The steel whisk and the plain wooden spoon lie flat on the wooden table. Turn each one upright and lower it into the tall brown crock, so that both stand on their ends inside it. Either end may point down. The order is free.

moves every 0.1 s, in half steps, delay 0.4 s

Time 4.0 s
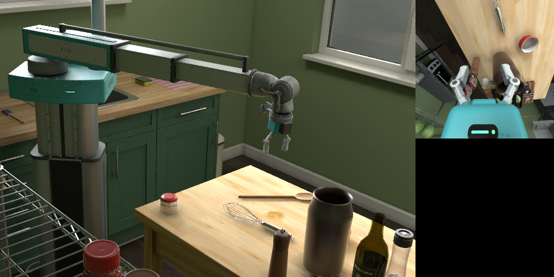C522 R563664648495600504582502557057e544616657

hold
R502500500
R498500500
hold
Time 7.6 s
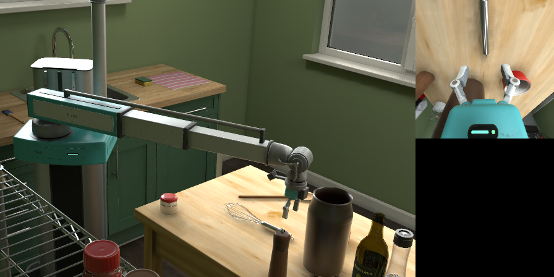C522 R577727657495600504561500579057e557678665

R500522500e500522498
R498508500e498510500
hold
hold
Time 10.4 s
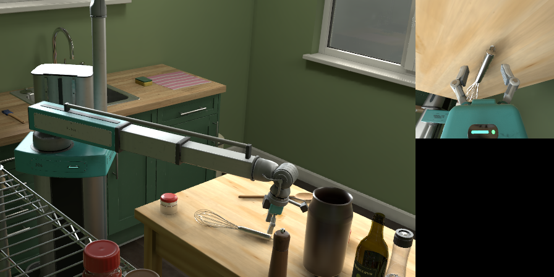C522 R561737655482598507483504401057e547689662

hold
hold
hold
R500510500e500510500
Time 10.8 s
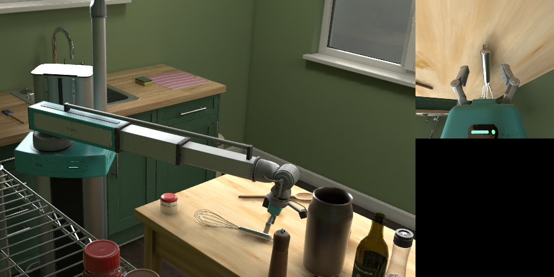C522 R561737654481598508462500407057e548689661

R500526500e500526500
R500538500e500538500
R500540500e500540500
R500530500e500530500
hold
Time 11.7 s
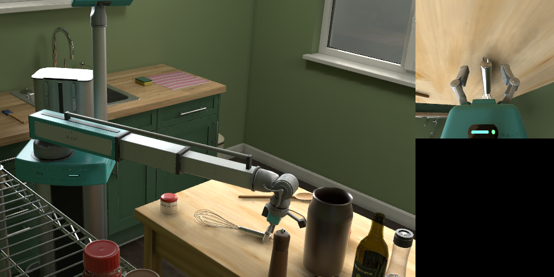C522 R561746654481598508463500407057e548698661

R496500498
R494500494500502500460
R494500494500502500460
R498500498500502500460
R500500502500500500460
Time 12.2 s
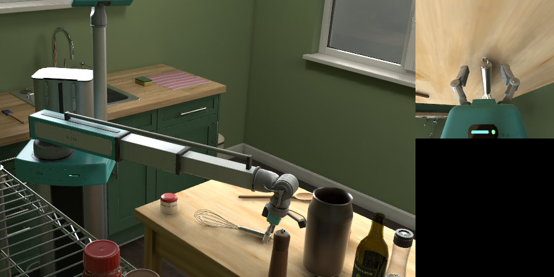C522 R561745654481598508463500407057e547698661

R500500502500500500460
R500500500500500500461
hold
hold
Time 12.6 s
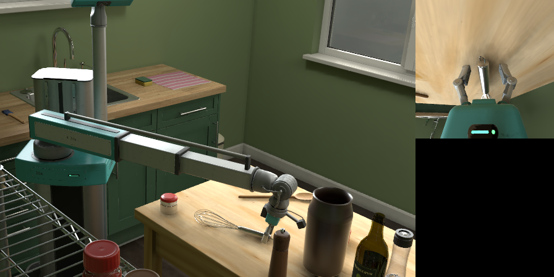C522 R560746653481598508462500408043e547698660

hold
hold
hold
hold
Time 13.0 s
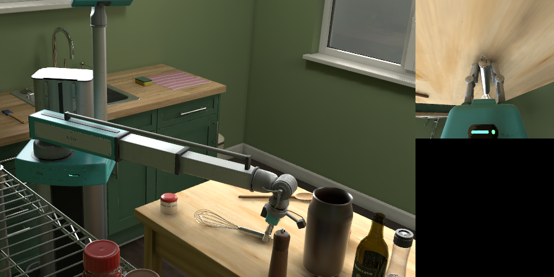C522 R560746654481598508462500408020e547698660

R500498500
R500494500
R500486500e502486500
R500476500e502478500
R500468500e502470500
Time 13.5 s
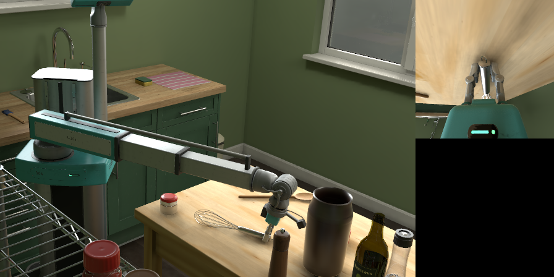C522 R560745653481598508462500408019e547698660

R500462500e502464500
R500456500e502460500
R500450500e502456500
R498444500e504456500
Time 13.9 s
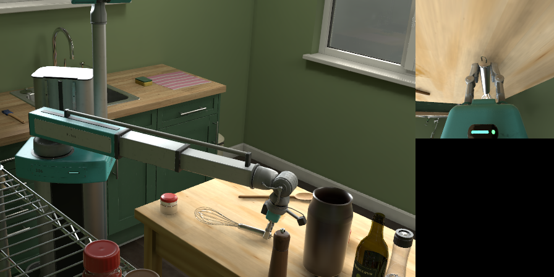C522 R560741653481598508462500408019e547693660

R498440500e504456498
R500440500500500500500e504456500
R500442500e504456500
R500442500e502456500
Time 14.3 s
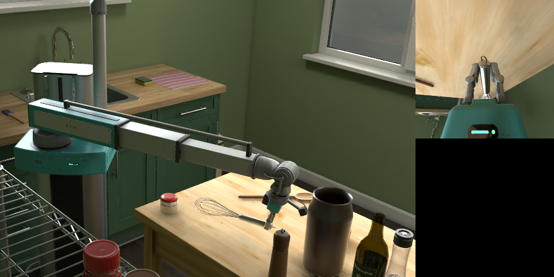C522 R560731653481598508462500408019e547684660

R500442500e500456500
R500442500e500456500
R500442500e500456500
R500444500e500456500
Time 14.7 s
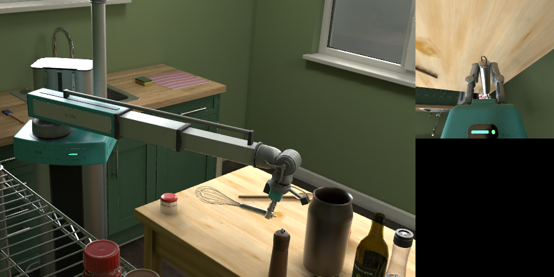C522 R560721653480598508462500408019e547674660

R500442500e500456500
R500442500e500456500
R500442500e500456500
R500442500e500456500
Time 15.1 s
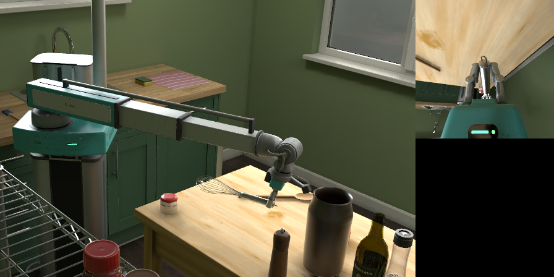C522 R560711653480598508462500408019e547664660

R498440502e500456500
R498440502e500456500
R500440500e502456500
R500440500e502456500
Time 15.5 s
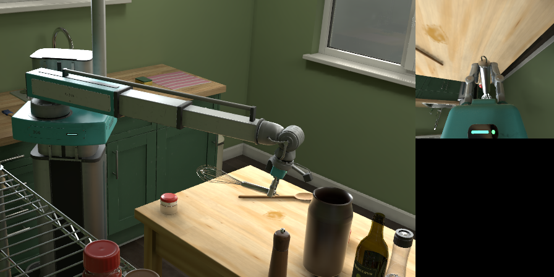C522 R560701653480598508462500408019e547654660

R500442500e500456500
R500442500e500456500
R500442500e502456500
R500440500e502456500
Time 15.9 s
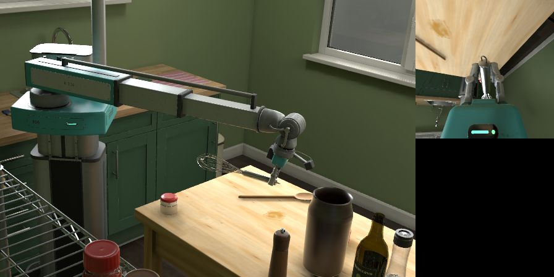C522 R560691654480598508462500408019e547644660

R500440500e502456500
R500442500e500456500
R500442500e500456500
R500442500e500456500
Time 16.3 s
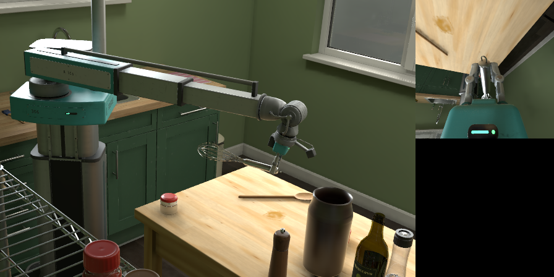C522 R560681654480598508462500408019e547634660

R498442500e500456500
R498444500e500456500
R500448500e500456500
R500454500e498456500
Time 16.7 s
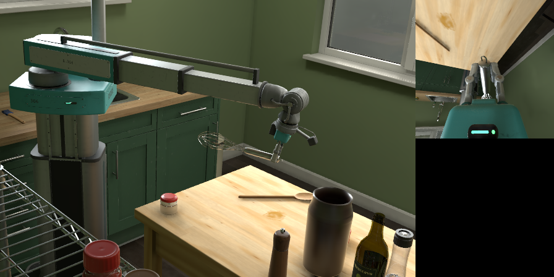C522 R560671654480598508462500408019e547624660

R500466500e498468500
R500480500e500480500
R500490500e500490500
hold
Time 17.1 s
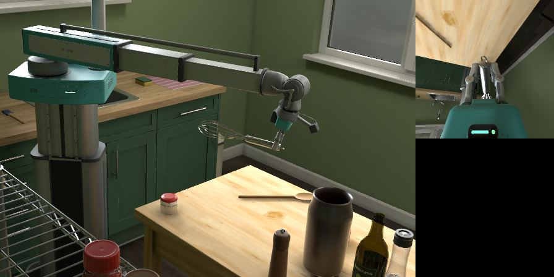C522 R560661654481598508462500408019e547614660

hold
hold
R510502503504496494500
R521502509509490485500
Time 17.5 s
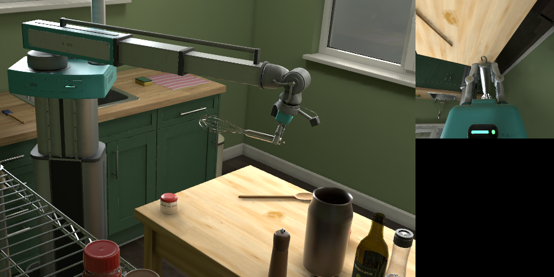C522 R560659654481598508462500408019e547611660

R529502510511486479500
R533500512512484473500
R537498511514484469500
R535496508514484469500
R534492506512484469500
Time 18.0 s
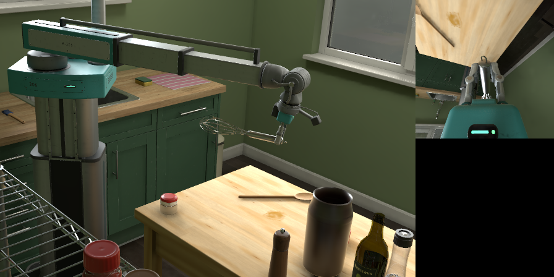C522 R563659655487599511466506406019e547611660

R532490504510486467500
R530486500508488465500
R528482494508490465500
R527478490508490465500
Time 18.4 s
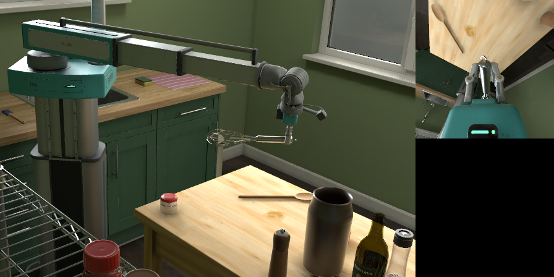C522 R571659657507598520481521404019e544611657

R525476486506492466500
R523474480506494466500
R518470473503496464500
R514468465501500462500
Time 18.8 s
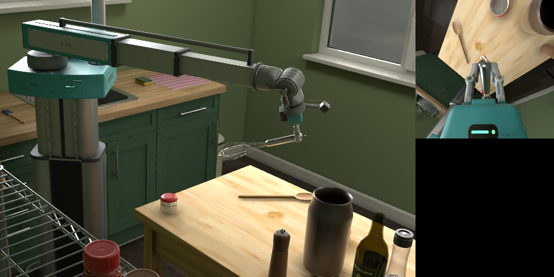C522 R577655656530591527496530405019e540611653

R511464459499502462500
R507462451499504464500
R500460444497506464500
R495458434495508464500
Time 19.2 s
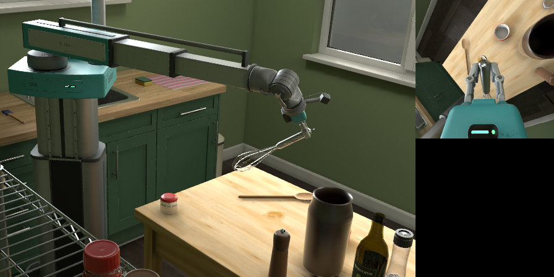C522 R582650651551580531509532406019e534611647

R489456427496510466500
R484454419496514466500
R480454411494516466500
R475456408492518471500
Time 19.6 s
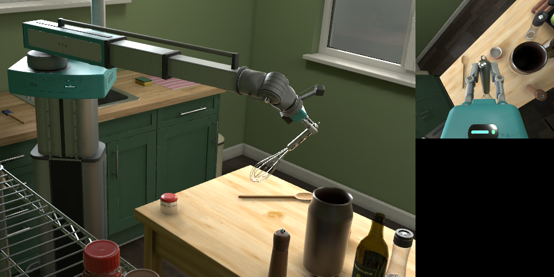C522 R583642640572563528514527405019e526611638

R473458406492518472500
R471458404492520474500
R473458404492522474500
R482458409490522475500
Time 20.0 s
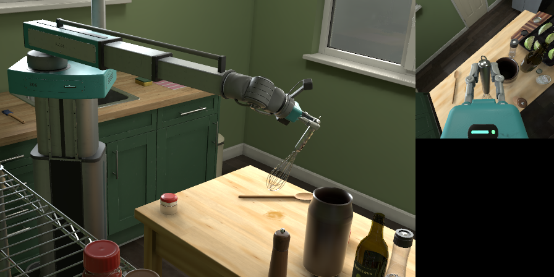C522 R579633622588544518510520402019e515611627

R496458422490520475500
R534466472492512478500
R570474525495504484500
R587484562497498490500
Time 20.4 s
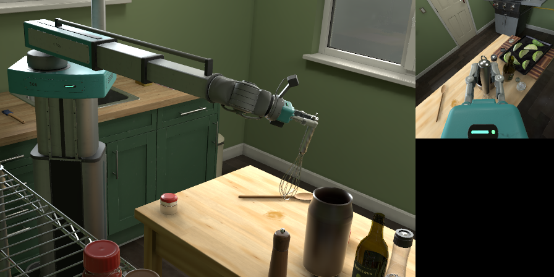C522 R574624601596527502498513401019e507611616

R579492571498494494500
R560496558500492498500
R543498543500494500500
R522498525500496500500
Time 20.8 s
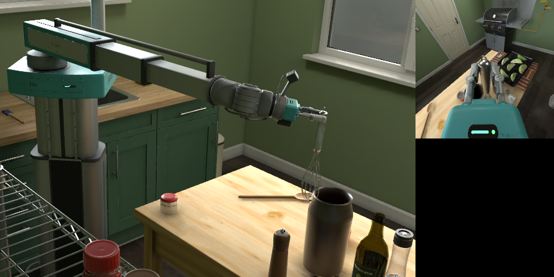C522 R583617598599514494493508401019e518611619

hold
hold
hold
hold
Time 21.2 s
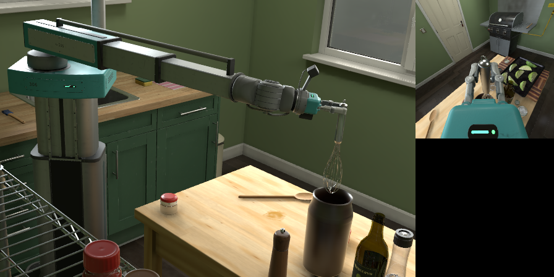C522 R595617609599512498497508400019e527611625

R500504500e500506500
R500512500e500516500
R500522500e500524500
R500532500e500534500
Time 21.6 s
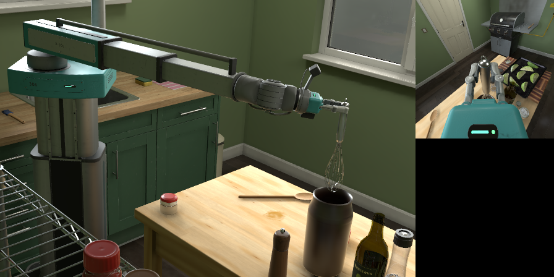C522 R595617610599512498497508400019e527611625

R500540500e500540500
R500548500e500544500
R500556500e500544500
R500554502e500544500
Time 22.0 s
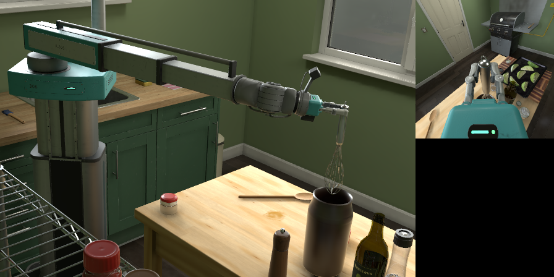C522 R595620610599512498497508400019e527615625

R500550502e500544500
R500552500e500544500
R500550500e500544500
R498550500e500544500
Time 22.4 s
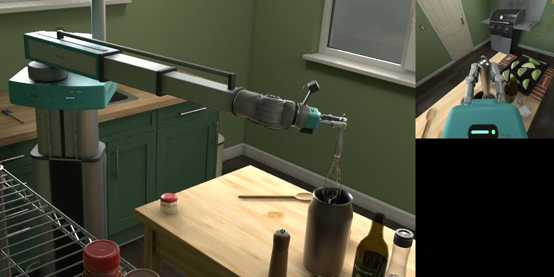C522 R595631610599514498497508400019e527625625

R498548500e500544500
R500548500e500544500
R500548500e500544500
R500548500e500544500
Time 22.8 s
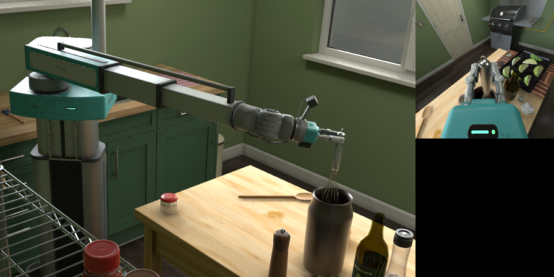C522 R595641610599514498497508400019e527635625

R500548500e500544500
R500552500e500544500
R500550500e500544500
R500550500e500544500
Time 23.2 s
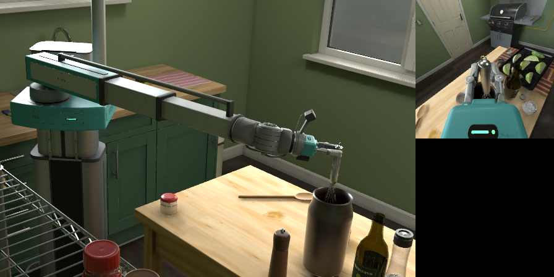C522 R595651610599514498497508400019e527645625

R498550500e500544500
R498550500e500544500
R500550500e500544500
R500548502e500544500
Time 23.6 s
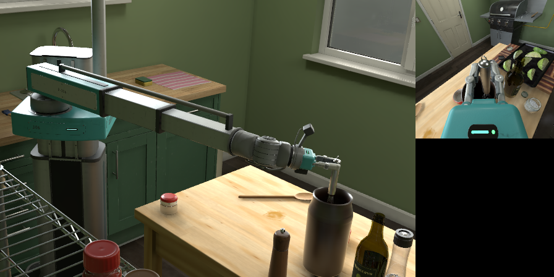C522 R595661610599514498497508400019e527655625

R500548502e500544502
R500546500e500544500
R500538500e500544500
R500528500e498536500
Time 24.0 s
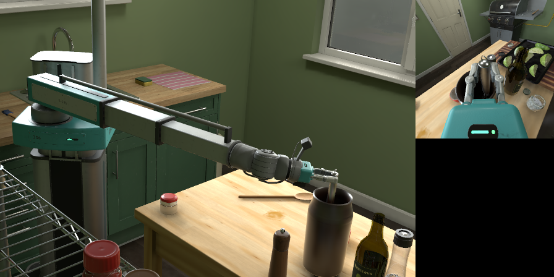C522 R595671610599514498497508400019e527665625

R498518500e500522500
hold
R500500500
hold
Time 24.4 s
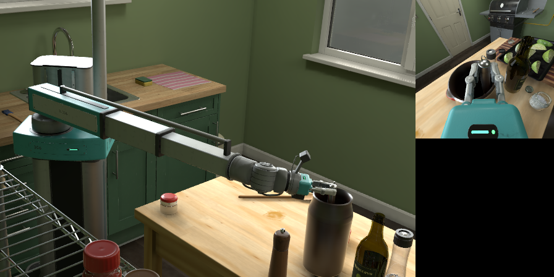C522 R595680610599512498497508400019e527674625

hold
hold
hold
R500500500
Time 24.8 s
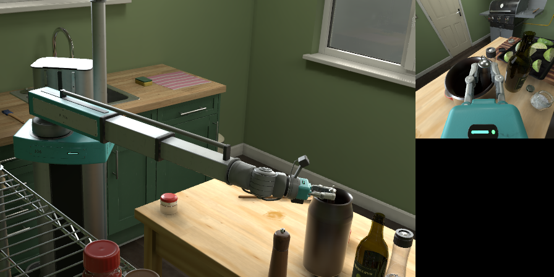C522 R595681610599512498497508400019e527675625

R500502500
R500506500e500508500
R498508500e498510500
R500508500e498510500
R500506500e500510500
R500498500e500498500
hold
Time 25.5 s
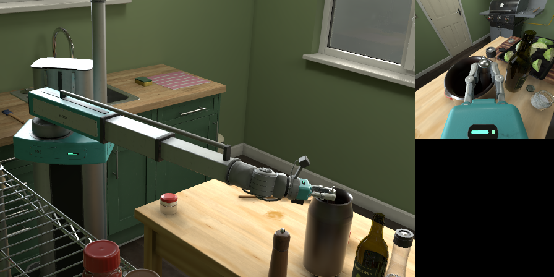C522 R595682610599512498497508400019e527676625

hold
hold
hold
R500500500500500500523
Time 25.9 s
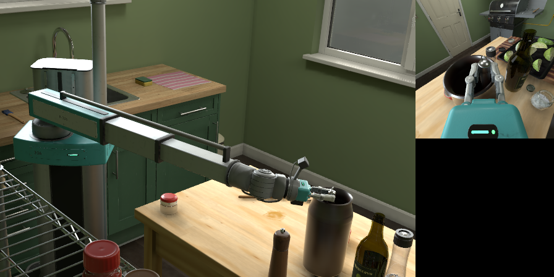C522 R595682610599512498497508400019e527676625

hold
hold
hold
hold
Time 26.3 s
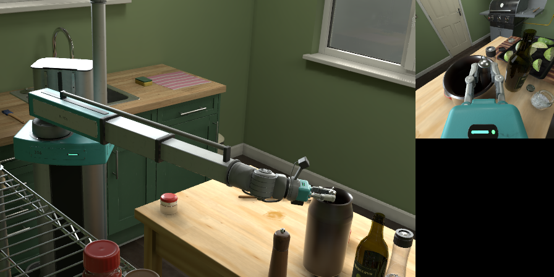C522 R595682610599512498497508400020e527676625

hold
hold
hold
R472494502500500496500
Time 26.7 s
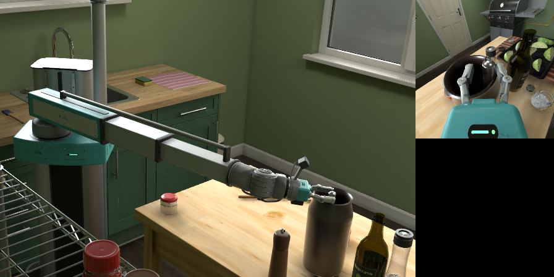C522 R595682610599512498497508400042e527676625

R444490504500500494500
R423496521500498498500
R421506542502494504500
R426518563503490510500
R436526581501488516500
R442530590501488518500
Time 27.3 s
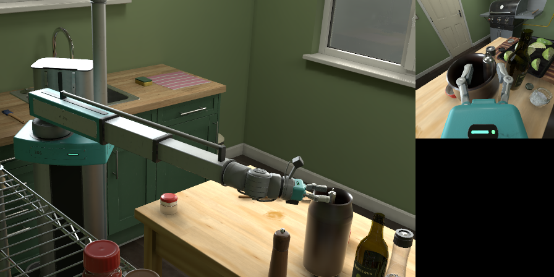C522 R587681611599510499498508400042e517676627

R444532592503488520500
R444534590504486522500
R446536590504486522503
R450536592504488524503
